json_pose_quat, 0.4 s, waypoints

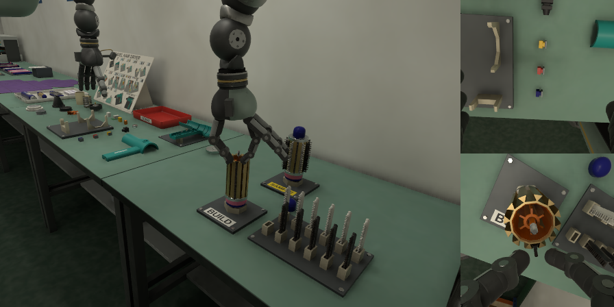R 390 -297 156, 5 -9 -99, 57 -82 10, 13, tips 0 -16 145, 23 101 130, 0 15 147, -23 101 130. L 402 437 182, 0 0 -100, 0 -100 0, 126, tips 0 76 145, 23 -74 147, 0 -74 147, -23 -74 147. Base. Camera -48 -697 404, 67 64 -38, 70 -71 4
{"right": {"position": [0.390, -0.297, 0.156], "rotation": [0.051, 0.953, 0.297, 0.010], "gripper": 0.013, "thumb": [0.000, -0.016, 0.145], "index": [0.023, 0.101, 0.130], "middle": [0.000, 0.015, 0.147], "ring": [-0.023, 0.101, 0.130]}, "left": {"position": [0.402, 0.437, 0.182], "rotation": [0.001, 1.000, 0.000, -0.001], "gripper": 0.126, "thumb": [0.000, 0.076, 0.145], "index": [0.023, -0.074, 0.147], "middle": [0.000, -0.074, 0.147], "ring": [-0.023, -0.074, 0.147]}, "base": [0.000, 0.000, 0.000]}

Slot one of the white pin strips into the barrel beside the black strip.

{"right": {"position": [0.402, -0.314, 0.180], "rotation": [0.051, 0.967, 0.251, 0.007], "thumb": [0.000, -0.017, 0.145], "index": [0.023, 0.102, 0.130], "ring": [-0.023, 0.102, 0.129]}, "left": {"rotation": [0.001, 1.000, 0.000, 0.000]}}
